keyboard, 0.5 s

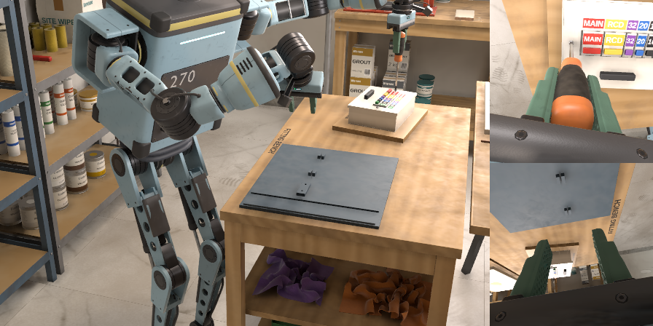R 142 577 1557, 14 83 54, -97 0 25, 44. L 517 591 2161, 1 100 0, -64 0 -77, 29. Base. Camera 1678, 0 43 90, 100 1 0

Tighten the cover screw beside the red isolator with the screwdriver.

L> d1 e53 x29
